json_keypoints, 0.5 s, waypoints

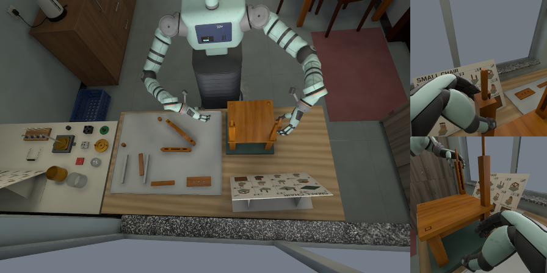R 466 -56 989, -40 63 -66, 84 54 0, 44, tips 13 11 104, 18 68 105, 4 68 105. L 613 293 1112, -1 -66 -75, -100 2 0, 43, tips 12 -11 105, 17 -67 106, 4 -67 106. Base. Camera 1016 74 2007, -37 -12 -92, -2 99 -12
{"right": {"points": [515.0, -131.9, 1068.5, 439.4, -73.4, 989.1, 493.5, -38.6, 989.3], "thumb": [12.6, 10.7, 104.0], "index": [18.0, 67.5, 105.1], "middle": [3.6, 67.6, 105.1]}, "left": {"points": [614.6, 372.0, 1202.1, 581.8, 293.3, 1112.0, 645.0, 292.0, 1112.3], "thumb": [12.4, -11.5, 104.6], "index": [17.2, -67.3, 105.6], "middle": [3.7, -67.4, 105.9]}, "base": [0.0, 0.0, 0.000]}

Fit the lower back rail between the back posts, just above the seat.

{"right": {"thumb": [12.7, 10.8, 104.1], "index": [18.1, 67.6, 105.0], "middle": [3.7, 67.7, 105.1]}, "left": {"points": [615.7, 410.2, 1202.0, 583.3, 331.2, 1112.0, 645.8, 330.1, 1112.3], "thumb": [12.4, -11.6, 104.6], "index": [16.4, -67.4, 105.6], "middle": [3.7, -67.5, 105.9]}}
